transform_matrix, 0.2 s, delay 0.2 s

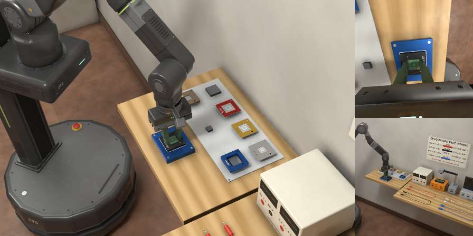R 606 -142 36, 0 0 -100, -64 -77 0, 26. Camera 1037 -925 1054, -32 61 -72, 91 41 -5
matrix: 0.768 -0.641 0.003 0.606 -0.641 -0.768 -0.003 -0.142 0.004 0.000 -1.000 0.036; gripper: 0.026

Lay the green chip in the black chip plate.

matrix: 0.768 -0.641 0.001 0.605 -0.641 -0.768 -0.003 -0.142 0.003 0.002 -1.000 0.034; gripper: 0.041
